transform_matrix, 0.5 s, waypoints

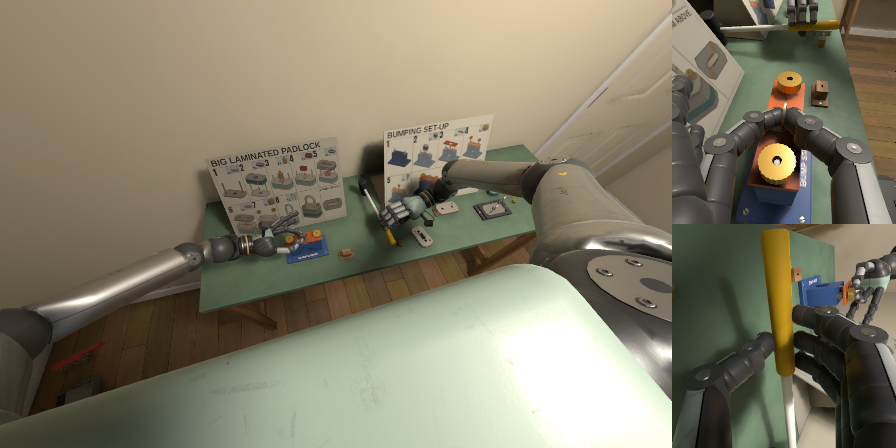R 464 -305 920, -12 90 -42, 9 43 90, 12, tips 0 -16 145, 23 14 146, 0 14 146, -23 14 146. L 482 -3 955, 6 -95 -31, -100 -6 -3, 0, tips 0 7 144, 23 -79 145, 0 -6 146, -23 -79 145. Base. Head -16 58. Camera 121 -21 1599, 50 -15 -85, -28 -96 0
right matrix: -0.988 0.092 -0.124 0.464 -0.073 0.429 0.900 -0.305 0.136 0.899 -0.417 0.920; gripper: 0.012; thumb: 0.000 -0.016 0.145; index: 0.023 0.014 0.146; middle: 0.000 0.014 0.146; ring: -0.023 0.014 0.146
left matrix: -0.015 -0.998 0.065 0.482 -0.313 -0.057 -0.948 -0.003 0.950 -0.034 -0.312 0.955; gripper: 0.000; thumb: 0.000 0.007 0.144; index: 0.023 -0.079 0.145; middle: 0.000 -0.006 0.146; ring: -0.023 -0.079 0.145
base: 0.000 0.000 0.000
head: -0.286 1.021

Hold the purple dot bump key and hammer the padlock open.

right matrix: -0.997 -0.001 -0.076 0.464 -0.051 0.745 0.666 -0.290 0.056 0.668 -0.742 0.896; gripper: 0.000; thumb: 0.000 0.006 0.134; index: 0.023 0.001 0.141; middle: 0.000 0.004 0.142; ring: -0.023 0.003 0.142
left matrix: -0.015 -0.998 0.065 0.482 -0.313 -0.057 -0.948 -0.003 0.950 -0.034 -0.311 0.955; thumb: 0.000 -0.013 0.132; middle: 0.000 0.025 0.125
head: -0.284 1.019
